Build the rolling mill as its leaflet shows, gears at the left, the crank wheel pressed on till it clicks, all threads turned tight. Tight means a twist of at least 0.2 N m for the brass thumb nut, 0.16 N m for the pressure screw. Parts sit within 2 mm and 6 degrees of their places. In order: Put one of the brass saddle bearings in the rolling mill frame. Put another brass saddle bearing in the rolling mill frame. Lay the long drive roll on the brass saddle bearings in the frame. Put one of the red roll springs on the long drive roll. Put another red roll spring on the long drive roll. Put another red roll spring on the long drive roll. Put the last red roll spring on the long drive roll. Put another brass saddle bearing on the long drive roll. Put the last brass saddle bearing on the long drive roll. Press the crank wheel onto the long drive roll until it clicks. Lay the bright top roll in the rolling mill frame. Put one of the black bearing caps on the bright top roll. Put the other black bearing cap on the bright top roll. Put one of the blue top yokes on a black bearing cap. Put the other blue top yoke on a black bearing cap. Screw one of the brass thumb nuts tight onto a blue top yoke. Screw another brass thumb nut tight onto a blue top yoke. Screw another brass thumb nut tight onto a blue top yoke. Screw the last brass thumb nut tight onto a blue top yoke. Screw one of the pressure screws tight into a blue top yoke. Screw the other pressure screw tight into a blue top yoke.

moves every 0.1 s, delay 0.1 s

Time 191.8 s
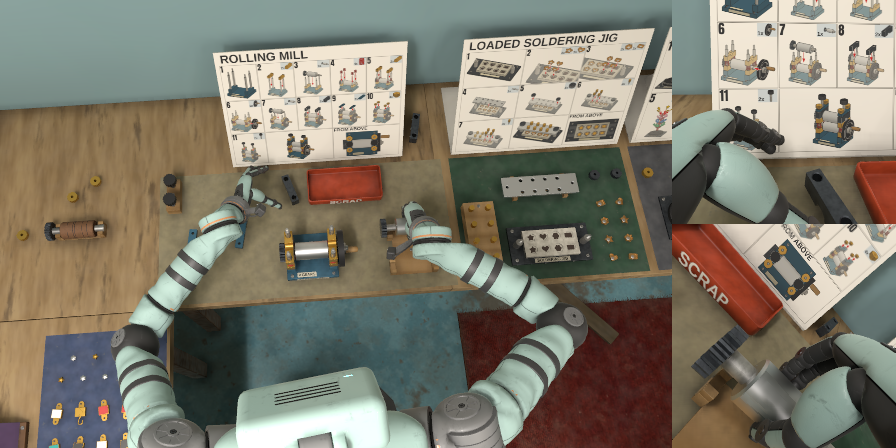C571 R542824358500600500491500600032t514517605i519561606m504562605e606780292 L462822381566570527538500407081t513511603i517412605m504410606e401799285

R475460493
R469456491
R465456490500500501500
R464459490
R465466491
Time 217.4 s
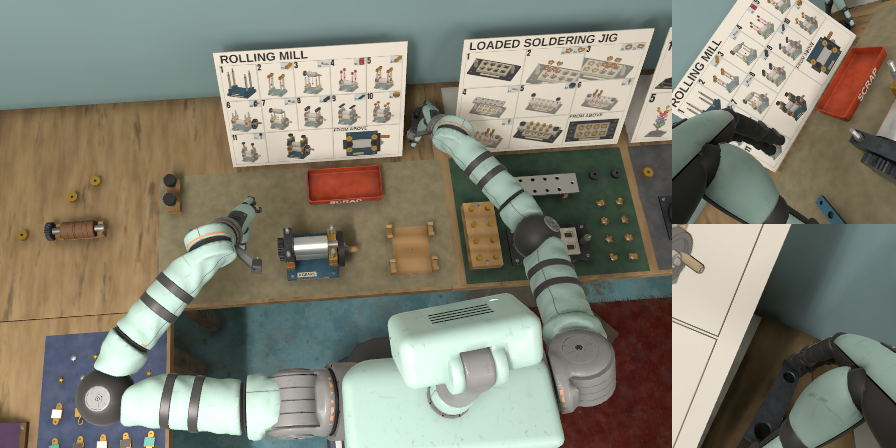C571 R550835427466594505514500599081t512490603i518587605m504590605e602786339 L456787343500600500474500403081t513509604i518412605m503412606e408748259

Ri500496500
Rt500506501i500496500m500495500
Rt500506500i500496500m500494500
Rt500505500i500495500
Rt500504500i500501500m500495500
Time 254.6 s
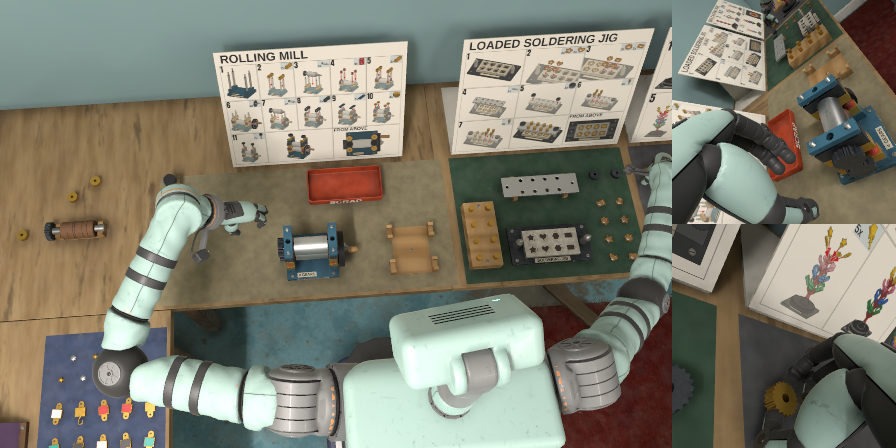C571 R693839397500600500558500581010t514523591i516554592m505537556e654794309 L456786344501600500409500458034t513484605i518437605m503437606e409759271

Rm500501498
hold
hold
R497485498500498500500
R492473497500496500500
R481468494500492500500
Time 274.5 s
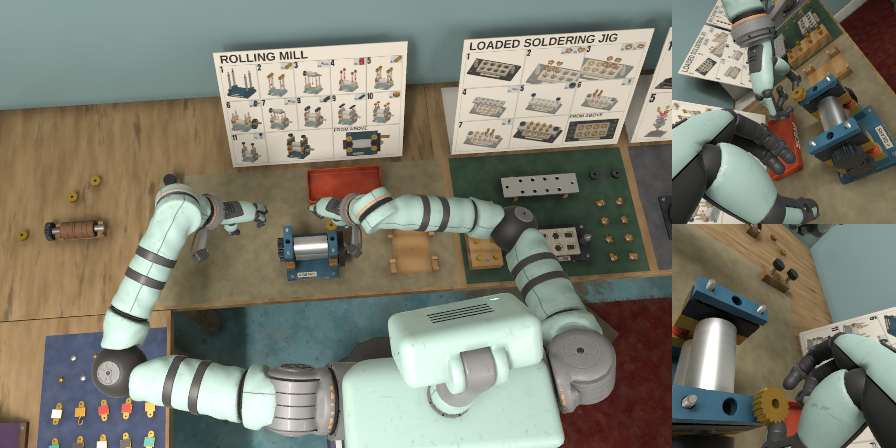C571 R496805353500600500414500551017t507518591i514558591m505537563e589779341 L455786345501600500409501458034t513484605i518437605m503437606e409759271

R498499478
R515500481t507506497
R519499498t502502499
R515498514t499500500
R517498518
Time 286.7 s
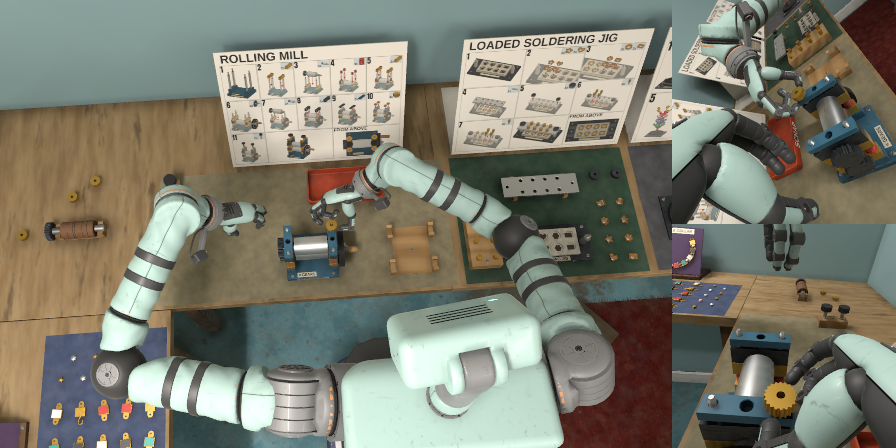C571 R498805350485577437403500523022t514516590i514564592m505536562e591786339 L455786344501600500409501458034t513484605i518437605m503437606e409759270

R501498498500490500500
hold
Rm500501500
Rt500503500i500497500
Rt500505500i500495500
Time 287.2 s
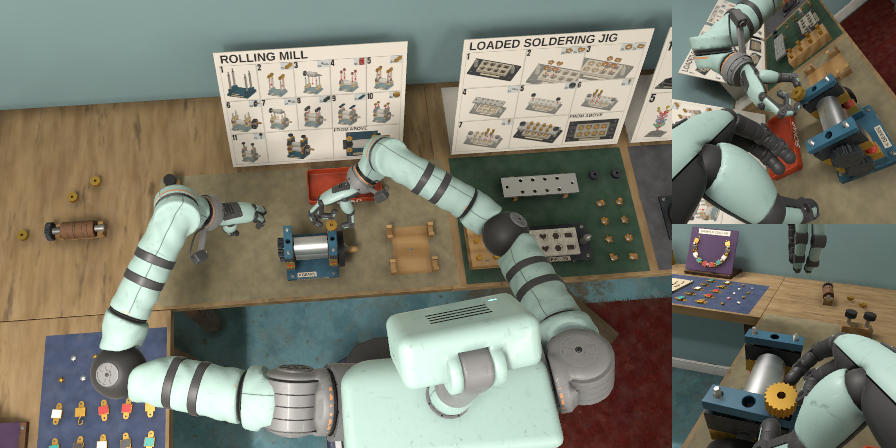C571 R498805350494577436401500510022t514516590i514564592m505537562e585782339 L455786344501600500409501458034t513484605i518437605m503437606e409759270

Ri500495500
Ri500495500
Ri501495500
Rt501502500i501495500
R501499499500499500500t501502500i500499500
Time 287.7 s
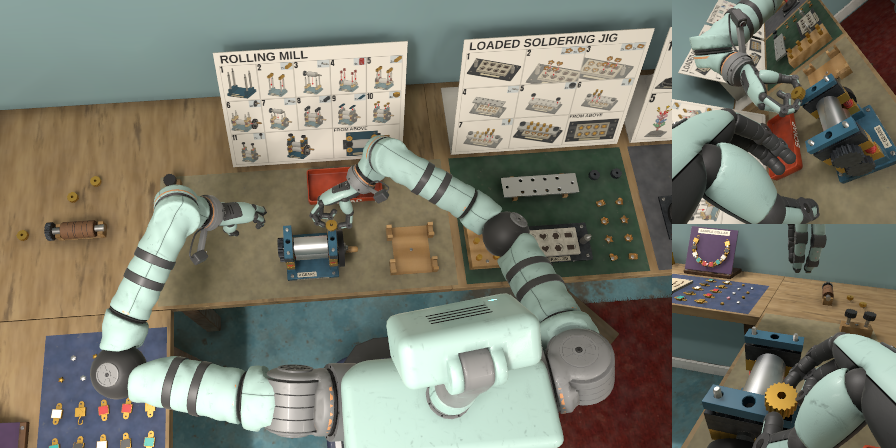C571 R498805350494577436401500511014t514521590i514557592m505537562e585782339 L455786344501600500409501458034t513484605i518437605m503437606e409759270

Rt501503500
Rt500503499i501495498
Rt501511495i503486493m500500498
Rt502518491i504480488m500500497
Rt501514494i502484491
R502498499500502500500t501516493i502483491m500500497
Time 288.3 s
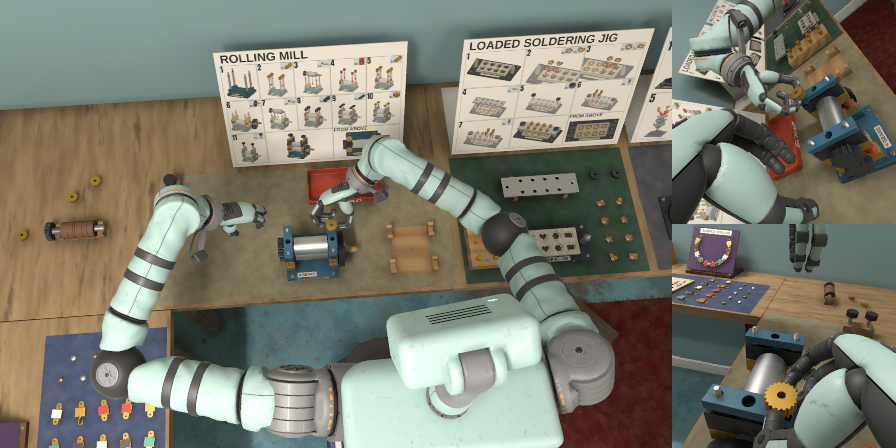C571 R498805350494576436400501510010t514523590i516554592m505537560e585782339 L455786344501600500409501458034t513484605i518437605m503437606e409759270

R502498499500508500500t502518492i503482490
R502498499500513500500t503519491i504481489m500500497
R502498499500516501500t503520490i502480487
R502498499501517501500t504521489i503478485m500500497
R502498499500517500500
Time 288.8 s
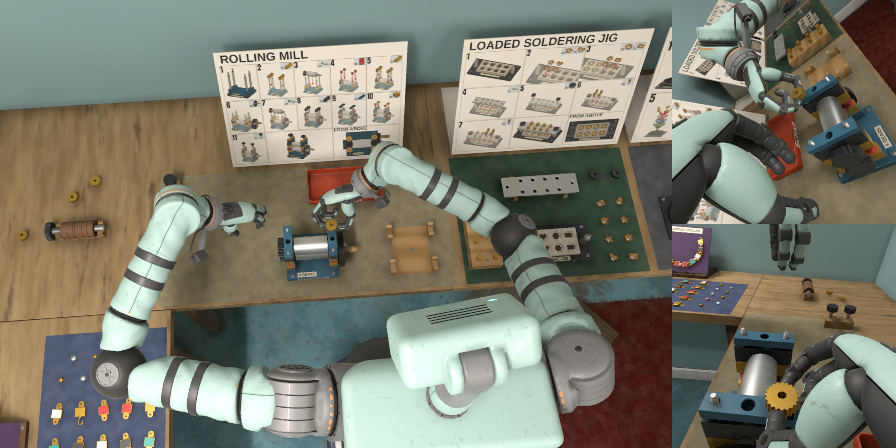C571 R498805350484577438404501527010t513523590i516554592m505537556e591785339 L455786344501600500409501458034t513484605i518437605m503437606e409759270

R501499499500517500500t505520490i504479486m500500498
R501499500500517500500i505478485m500500498e512509496
R501499499500516500500t506521489i505478484m500501498
R501499499500517501500
R501499499500517501500t508521490
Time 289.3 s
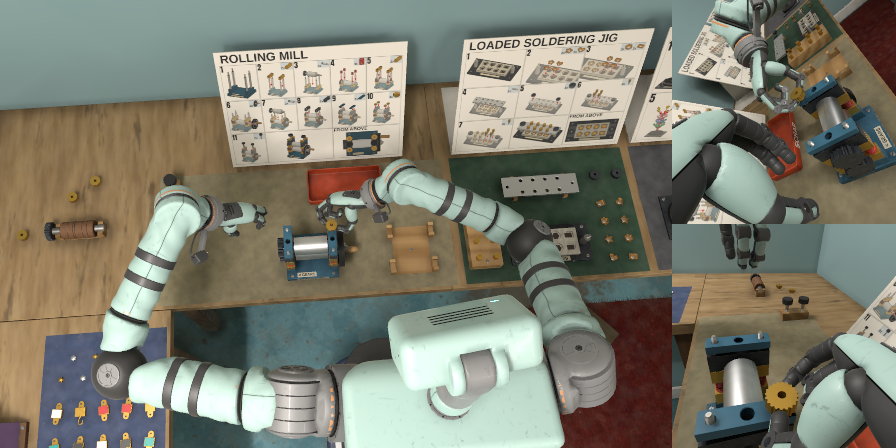C571 R498805350466577446416501555009t510524589i515555593m505537553e600789337 L455786344501600500409501458034t513484605i518437605m503437606e409759270

R501499500500517500500
R501499499500516500500
R500499499500511501500
hold
hold
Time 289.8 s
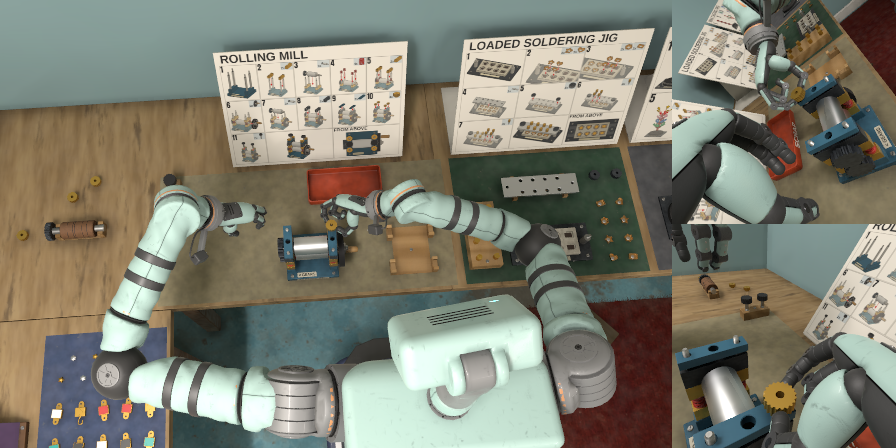C571 R498805351453577457434501575010t510524590i515555593m505538553e604792336 L455786344501600500409501458034t513484605i518437605m503437606e409759270

hold
R499499498501507500500
R499499498501514500500
R499499498500517500500
R499499498500517500500t510521490i505477482
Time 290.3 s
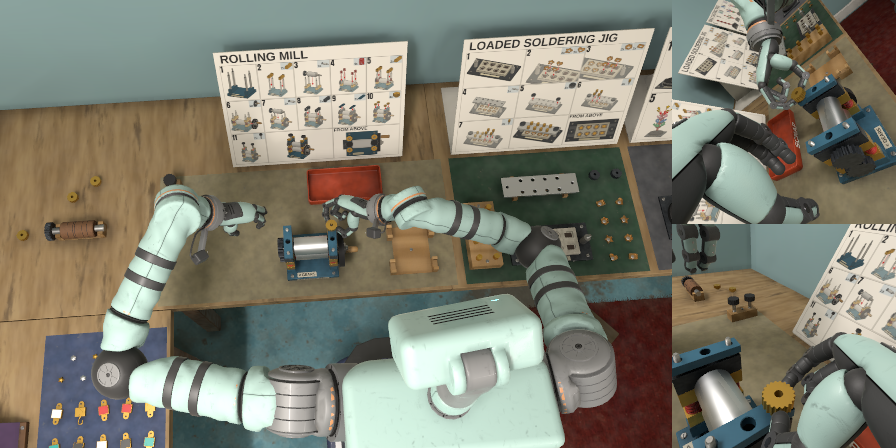C571 R498805351448577463442501582010t510524589i515555594m505538553e604793335 L455786344501600500409500458034t513484605i518437605m503437606e409759270

R499499499501511500500
hold
hold
Rt509516494i504481487
Rt503505499i501493497
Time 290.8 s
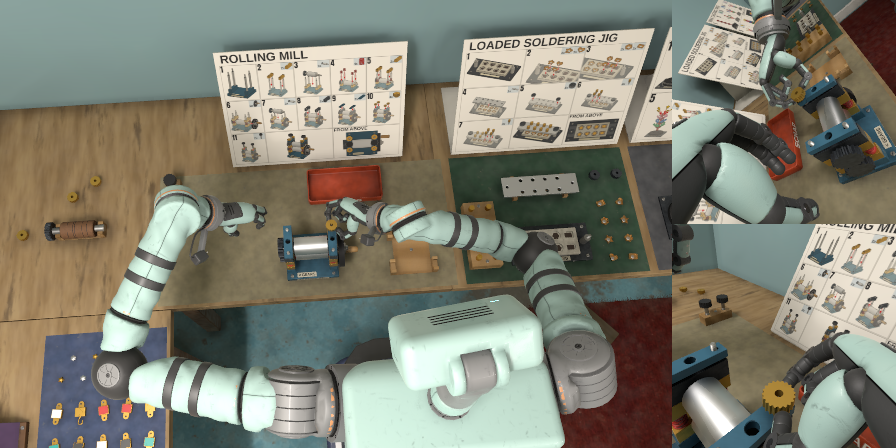C571 R498805351443577471455501589010t509525588i515555594m505538553e603796333 L455786344501600500409501458034t513484605i518437605m503437606e409759270

R498499499t499500500i500501501
Rt499499499
R498499498500500500500t499498500i500502500
Rt500497500i500502499
Rt501494500i500507498m500500501
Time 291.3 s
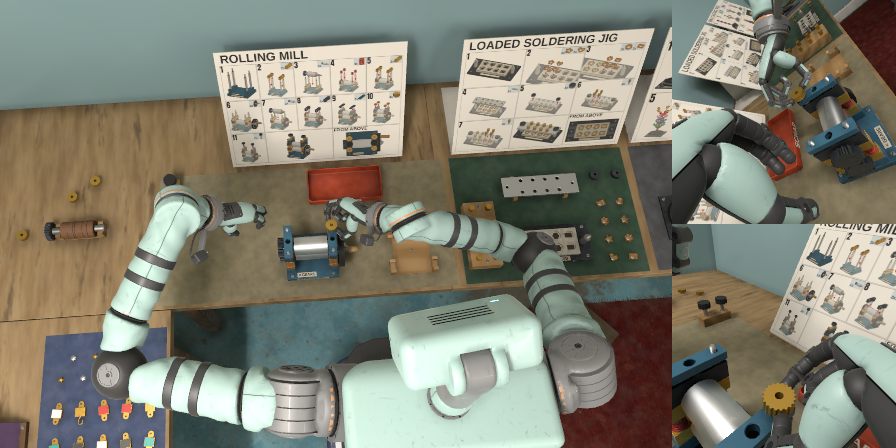C571 R497805351443577471456501590012t508523589i514557594m505538553e603796333 L455786344501600500409501458034t513484605i518437605m503437606e409759270

R501499499t502489502i499508499m500499505
Rt504491501i499506499
Rt504497501i499502499m500500505
Rm500500505
Rt502502500
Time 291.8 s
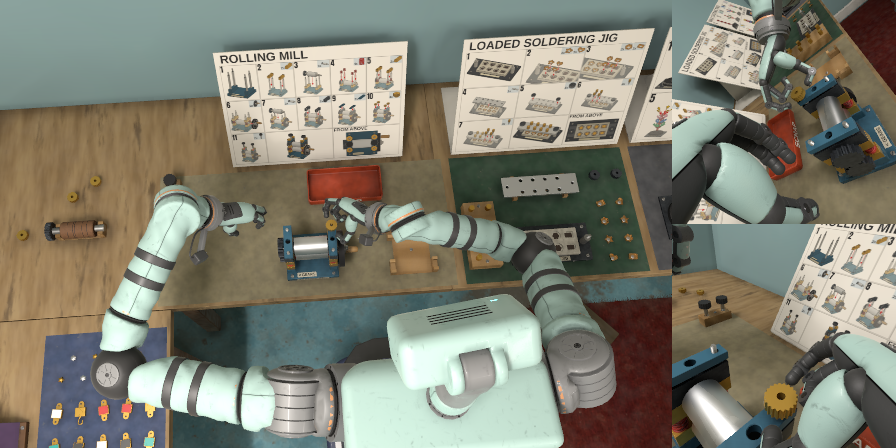C571 R497805351443577471456501590025t511513590i513564592m505537557e603796333 L455786344501600500409501458034t513484605i518437605m503437606e409759270

Rm500499503
Rt501501500
Rm500500501
R502496499
R503486500
R506476501
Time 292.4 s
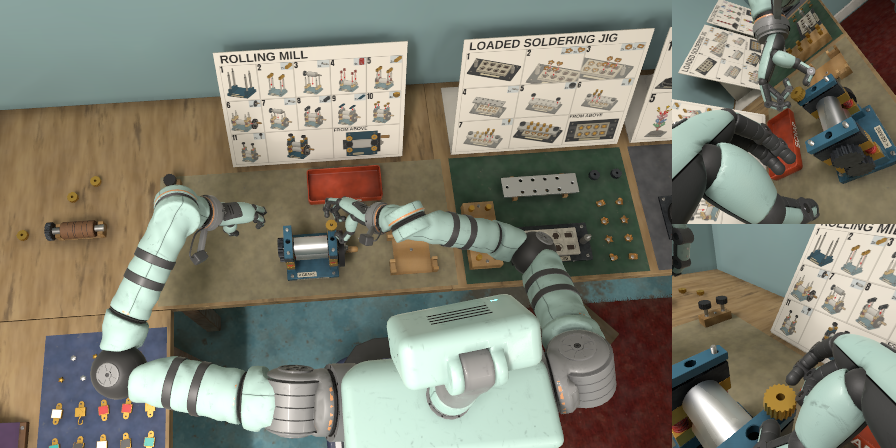C571 R497804351443577471456501590023t513515590i513564592m505537562e603796333 L455786344501600500409501458034t513484605i518437605m503437606e409759270

R514477501501500498500
R524484500502500496500
R536488500503500493500
R546491501504500491500
R551492501505500490500
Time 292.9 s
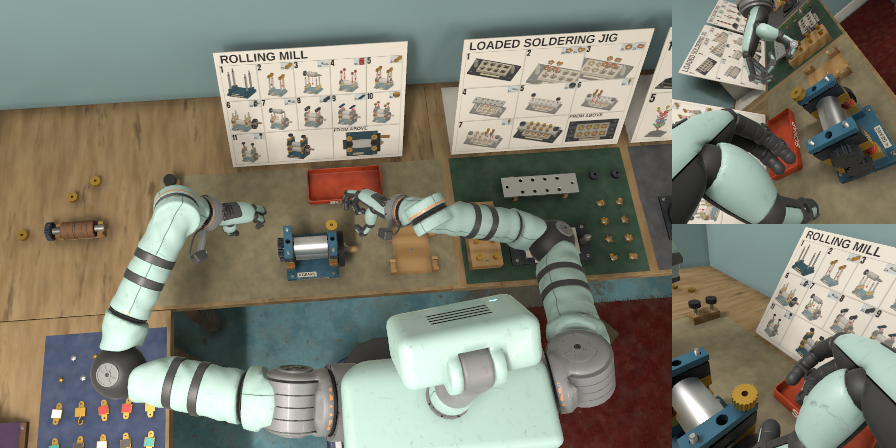C571 R510795352449582474456501590023t513515590i513564592m505537562e610789337 L455786344501600500409501458034t513484605i518437605m503437606e409759270

R553493500505500489500
R553493500505499489500
R553493501504499488500
R553493501504500488500e539478489
R553492501505500489500e538480485
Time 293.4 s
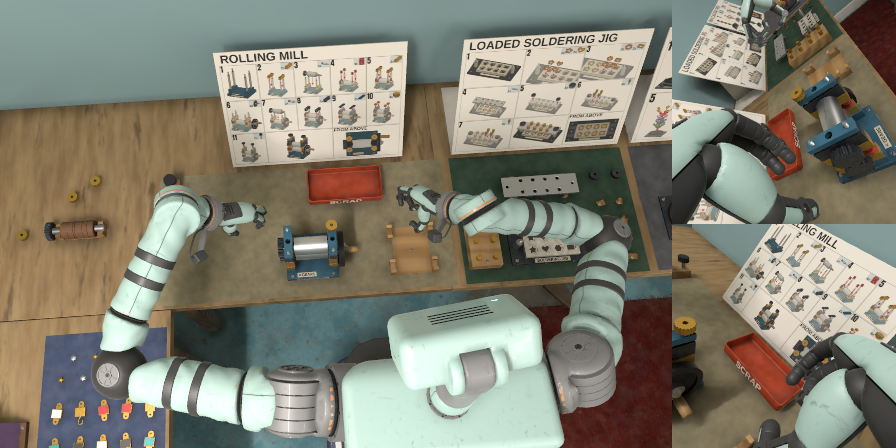C571 R539792353466593483456500590023t513515590i513564592m505537562e633778336 L455786344501600500409501458034t513484605i518437605m503437606e409759270

R553493500505500489500e538479482
R553493500504500488500e537478479
R553493501504500488500
R553493501505499489500
R552494501505500489500
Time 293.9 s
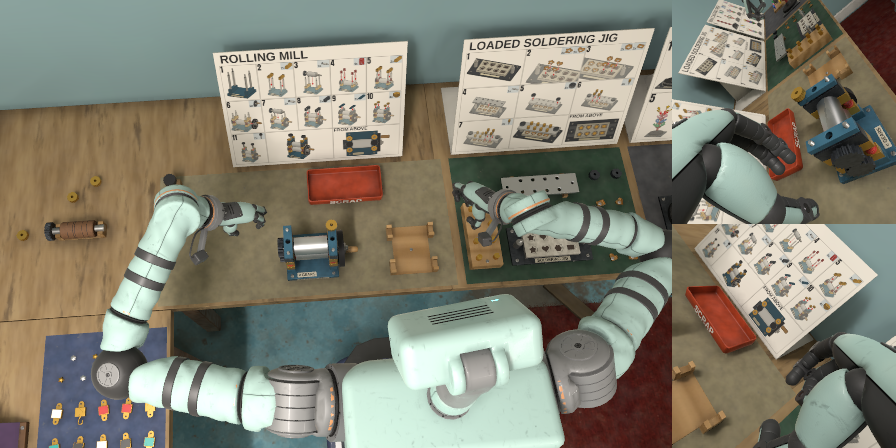C571 R568789355486599493456500590023t513515590i513564592m505537562e654766325 L455786344501600500409501458034t513484605i518437605m503437606e409759270

R549494500504500490500
R539495500503500492500
R527496500502500494500
R514497500501500496500
hold
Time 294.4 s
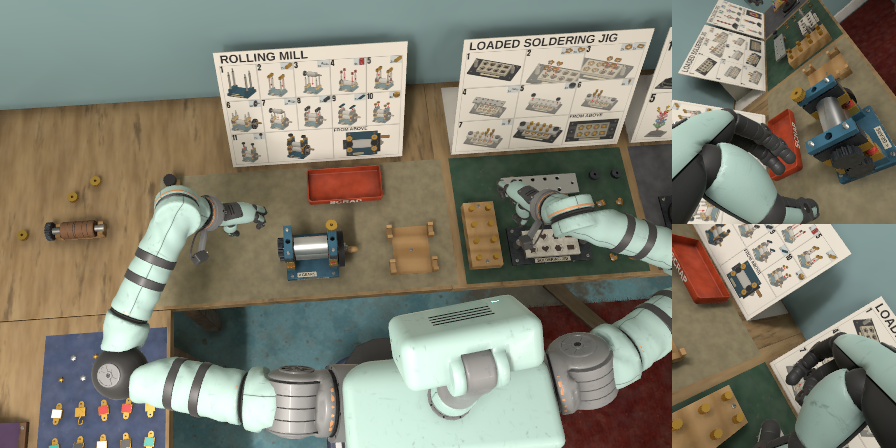C571 R589787356500600499456501590023t513515590i513564592m505537562e668755308 L455786344501600500409501458034t513484605i518437605m503437606e409759270

hold
hold
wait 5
Lt500501500i500499500m500501499
Lt500506501i499492501m500508496
Lt500516501i497483501m501519483
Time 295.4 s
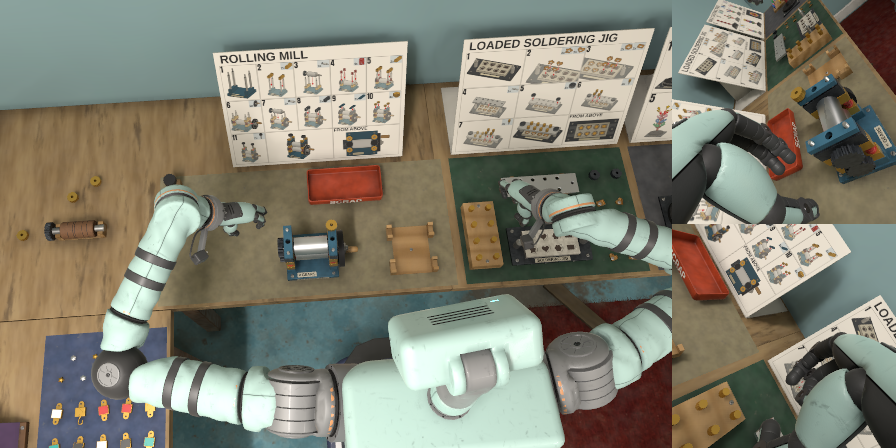C571 R590787356501600499456501590023t513515590i513564592m505537562e668754308 L455786344501600500409501458034t513484605i518437606m503438605e409759270

Lt500522499i496477499m502524467
Lt500521498i496481497m502517463
Lm501507475
hold
Lm500500496
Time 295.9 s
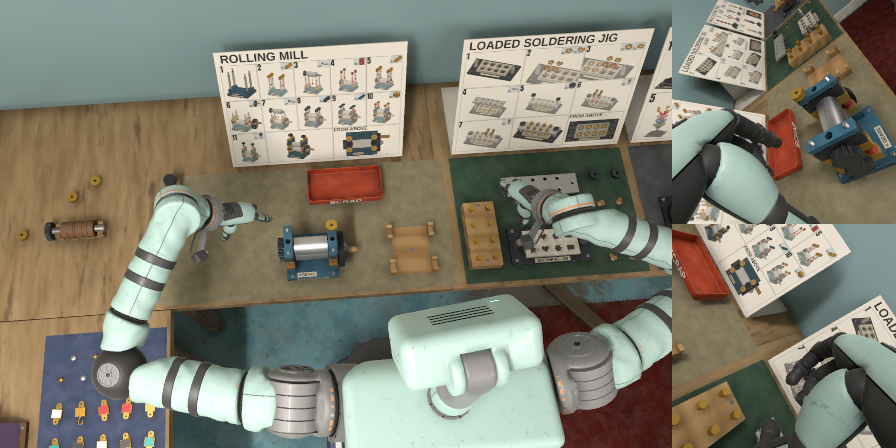C571 R590787356501600499456501590023t513515590i513564592m505537562e668754308 L455786344501600500409501458060t513509604i513411604m505463565e409759270

hold
L496500499500497500500t500492500i500505501
L489502501500492500500t500488497i500510499
L482504502500487500500t500485491i500511496
L477505503500483500500t500486487i500512488
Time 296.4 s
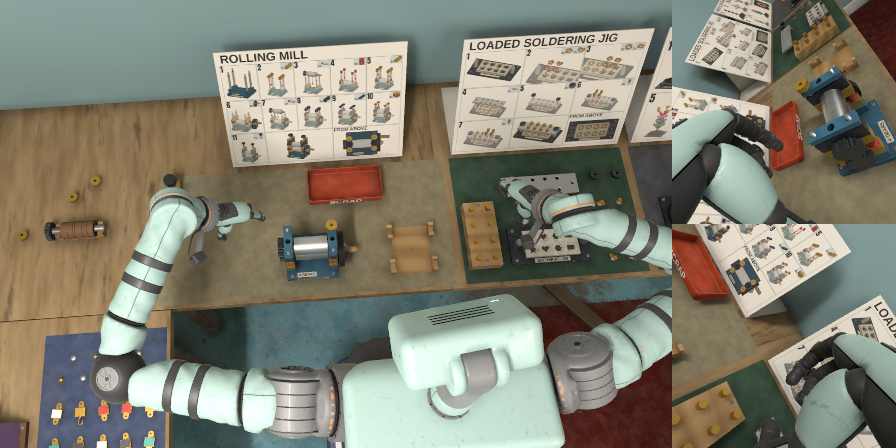C571 R590787356500600499456501590023t513515590i513564592m505537562e668754308 L452787345501600500413501451048t513501603i513419604m505463562e409759268

L475506503500482500500t500489490i500511488
L475506503500482501500t500496494i500510491
L475506504500482501500t500497498i500503497
R501499499 L475505504501482501500t500498499i500498500
L475505503500482501500t500495499i500501499m500500499
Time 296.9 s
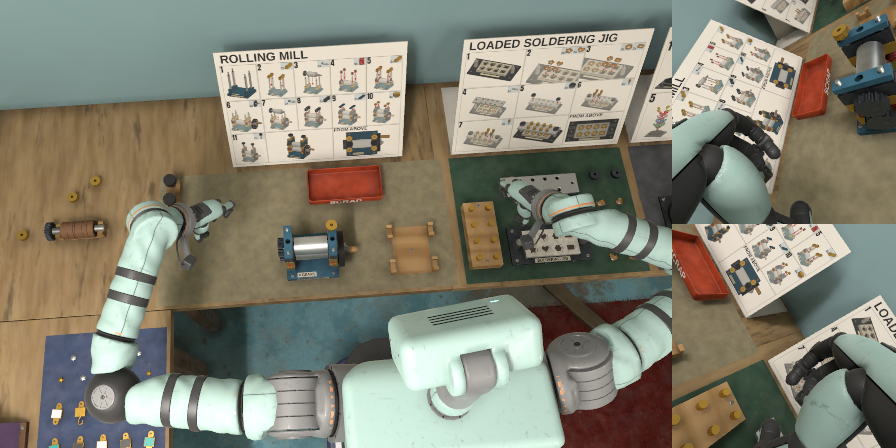C571 R590787356501600499456501590023t513515590i513564592m505537562e668754308 L438791347501600500435501424028t513489591i513433592m505463562e408758261

L475506503500482500500t500499500i500502500m500501500
L475506503500481500500t500498500i500505499
L475505503500481501500t500494499i501507498m500500498
L476506503500482501500t500501500i500501500m500499500e500501496
L476506504501482501500i500498501m500500501
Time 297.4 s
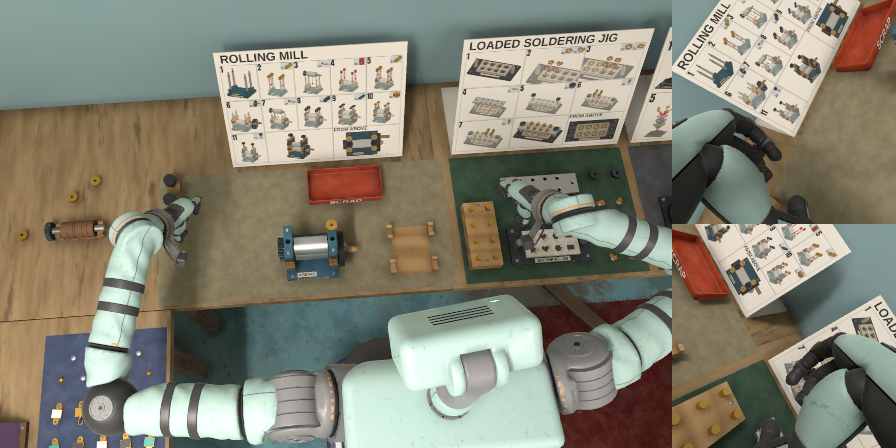C571 R590787356501600499456501590023t513515590i513564592m505537562e668754308 L423795349501600500465500406020t513483590i514438590m505464561e408757256

L475505504501482501500
L475505503500482501500
L475506503500482501500
L475506503500482500500
L476505504500482500500
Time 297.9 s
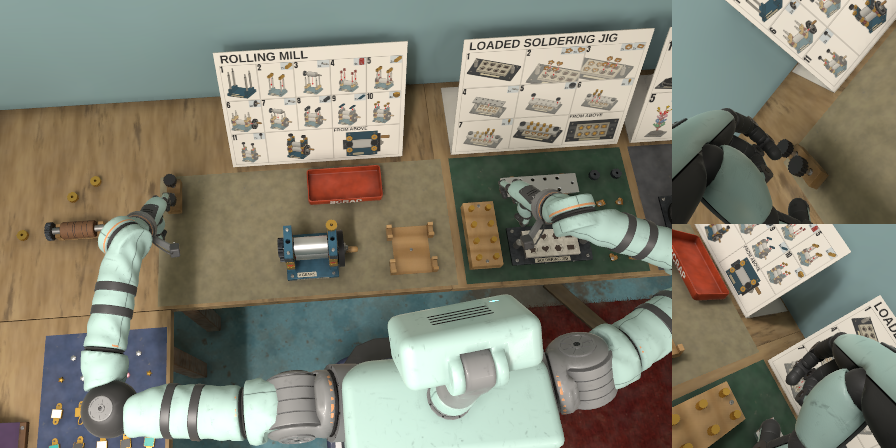C571 R590787356501600499456501590023t513515590i513564592m505537562e668754308 L409800352501600500499500400025t513487590i514435592m505464563e408756255

L476505504500482501500
L476505503500481501500
L475506503500481501500
L475506503500482501500
L476505504500482501500
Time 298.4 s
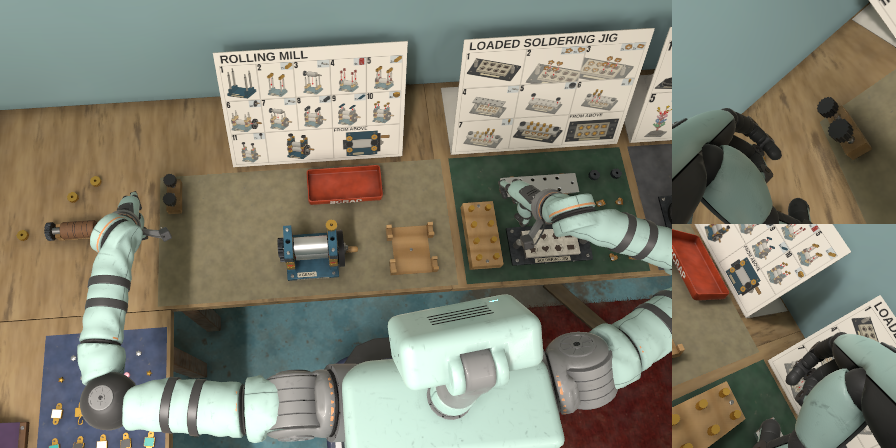C571 R590787356501600499456501590023t513515590i513564592m505537562e668755308 L395804354501600500534500406025t513487590i514435592m505464563e408754258

L476505504500482501500
L476506504501482501500
L475506503501482501500
L475506503500482500500
L476506504500481500500
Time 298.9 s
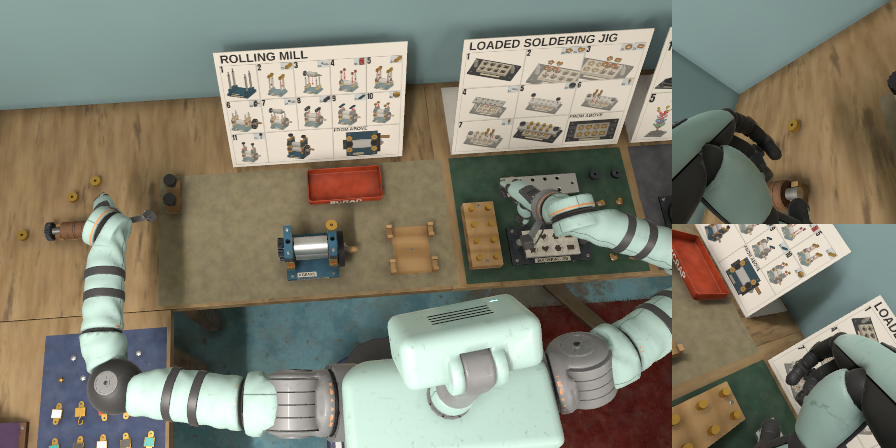C571 R590787356501600499456501590023t513515590i513564592m505537562e668754308 L380808357500600501564500423025t513487590i514435592m505464563e408758264

L476506504500481501500
L476505504500482501500
L477505504500483501500
L481504503500485501500
L486503502500489501500
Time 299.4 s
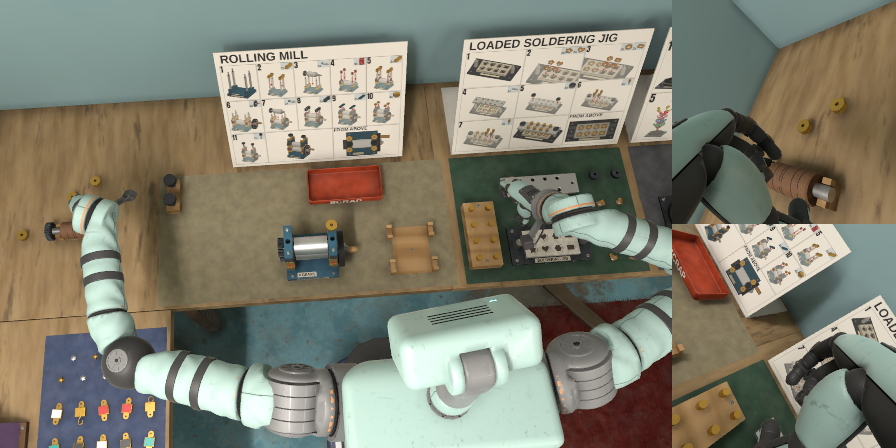C571 R590787356501600499456501590023t513515590i513564592m505537562e668754308 L367812359501600501586500449025t513487590i514435592m505464563e410765275

L492501501500493501500
hold
hold
hold
hold
L501498499
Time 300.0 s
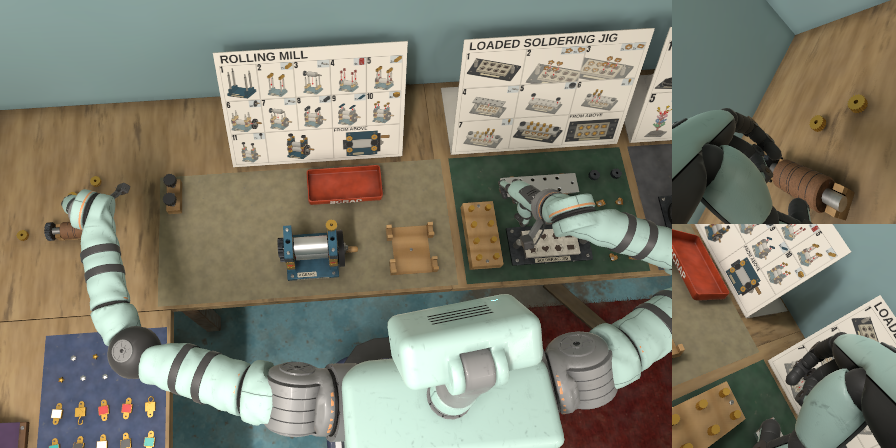C571 R590787356501600499456501590023t513515590i513564592m505537562e668754308 L363813360500600501590500457025t513487590i514435592m505464563e412767279

B500503500
B500513500
B500527500
B499541500
B499551499
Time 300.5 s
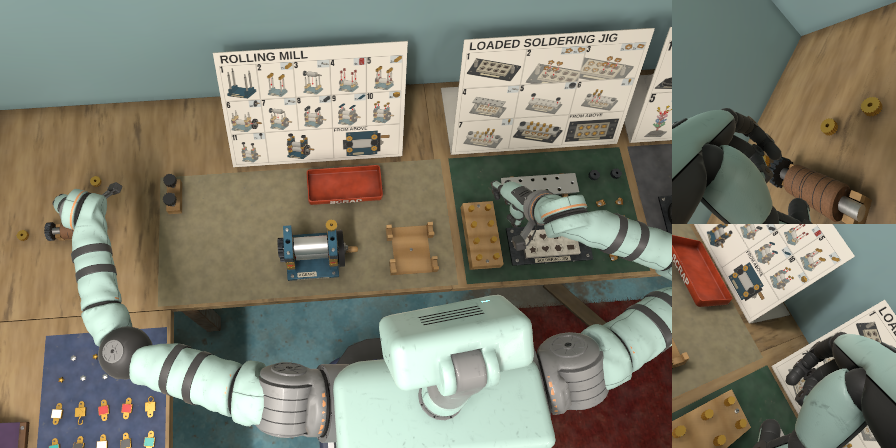C571 R584787355500600499456501590023t513515590i513564592m505537562e663754307 L357811359499600501590501457025t513487590i514435592m505464563e406767279

B500556499
B500558500
B499557500
B499551499
B499541500
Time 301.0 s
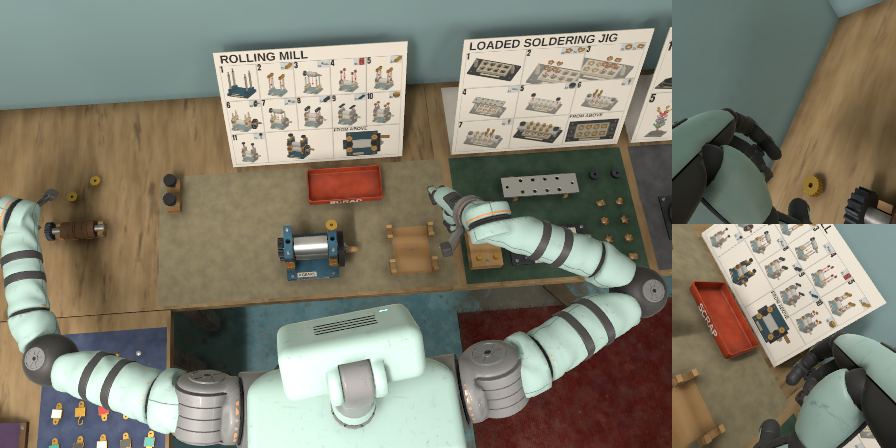C571 R551787352501600499457501590023t513515590i513564592m505537562e633754304 L324813356500600501590500457025t513487590i514435592m505464563e376767276

B500529500
B500516500
hold
hold
hold
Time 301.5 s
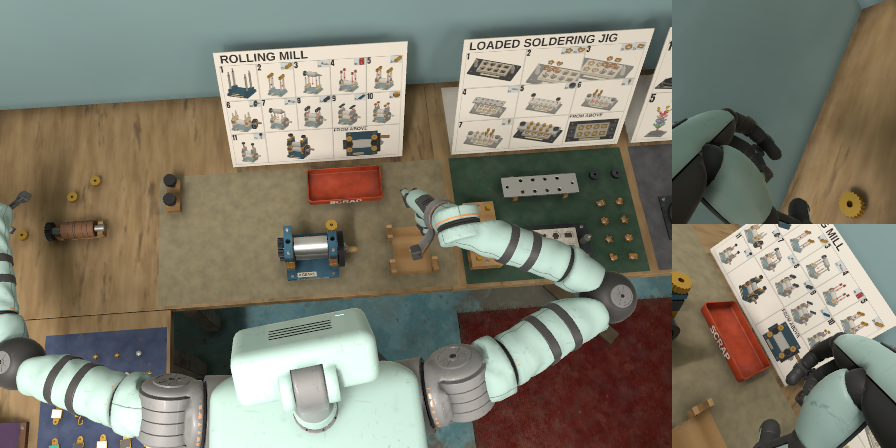C571 R540787351501600499457501590023t513515590i513564592m505537562e619754302 L314813355500600501590500457025t513487590i514435592m505464563e362767274

hold
hold
hold
hold
hold
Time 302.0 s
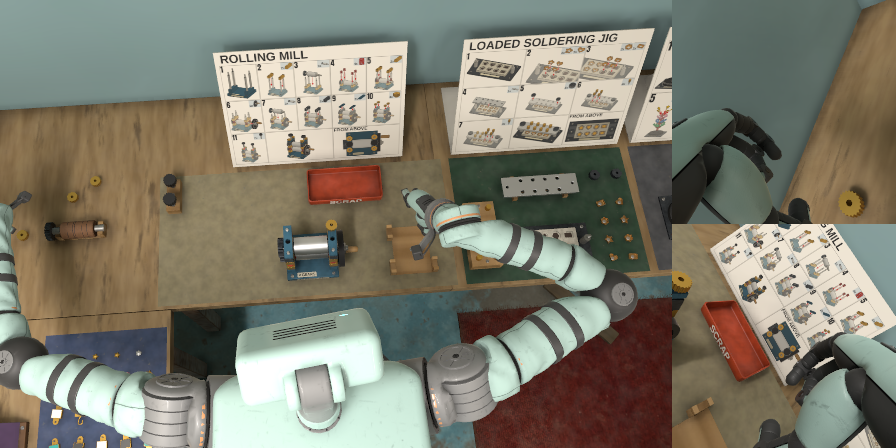C571 R540787351501600499457501590023t513515590i513564592m505537562e619754302 L314813355500600501590500457025t513487590i514435592m505464563e363767274

hold
L501500499
L501514500
L502527500
L502529500
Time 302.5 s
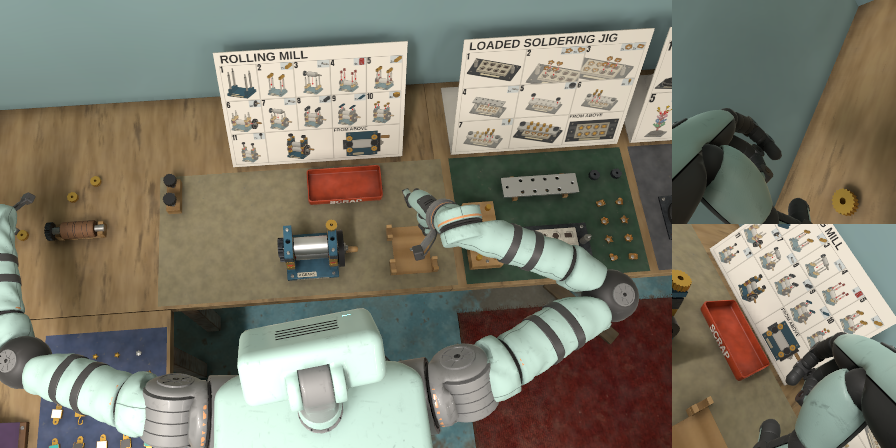C571 R541787351501600499457501590023t513515590i513564592m505537562e619754302 L315817355500600501590500457025t513487590i514435592m505464563e363769275

L501523500499500500500
L501512499
L502502499
hold
hold
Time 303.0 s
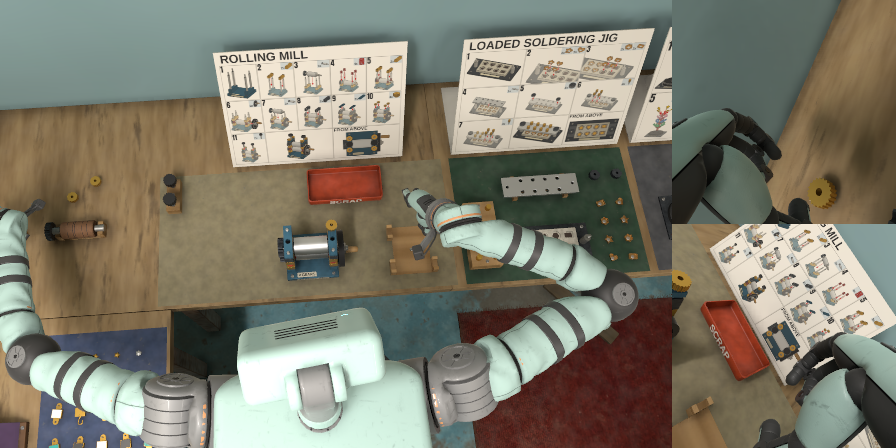C571 R541787351501600499457501590023t513515590i513564592m505537562e619754302 L315826356500600500590500457025t513487590i514435592m505464563e365774277

L500508498
L500519498
L501521498
L501518498
L501515498501499500500
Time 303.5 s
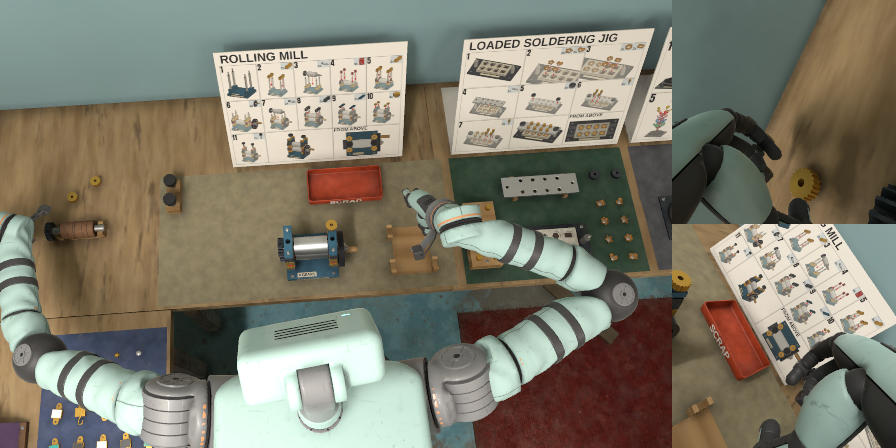C571 R541787351501600499457501590023t513515590i513564592m505537562e619754302 L315834355500600500590500457025t513487590i514435592m505464563e366777278

L501512499
L501506499
hold
hold
Lt500497500i500503500
Lt501495500i501505500
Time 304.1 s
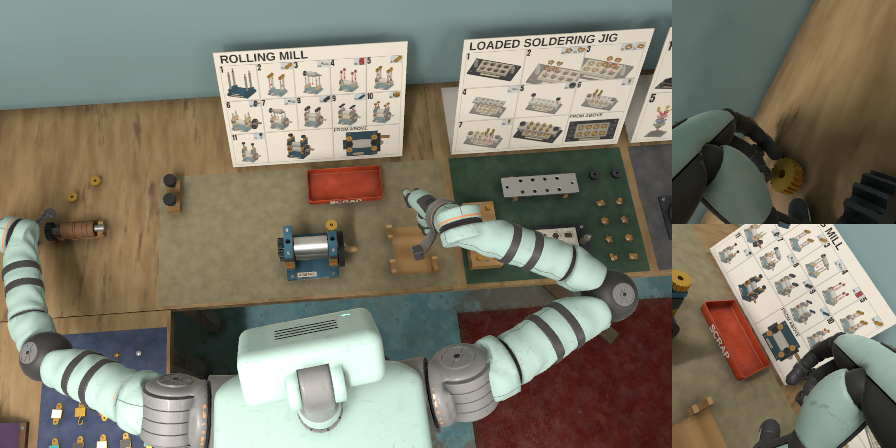C571 R541787351501600499457501590023t513515590i513564592m505537562e619754302 L315839355500600500590500457025t513487590i514435592m505464563e367780279

hold
Li500505500
Li500505500
Lt500499500i500505500
Lt500497500i501505500
